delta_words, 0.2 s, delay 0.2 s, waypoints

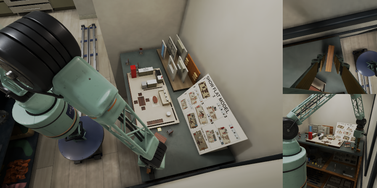R 39 912 97, 0 100 0, -99 0 15, 40. Base. Camera 949, -1 84 54, 100 1 0

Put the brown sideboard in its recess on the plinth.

R down 1 tipaway 0 close 26 B500500500
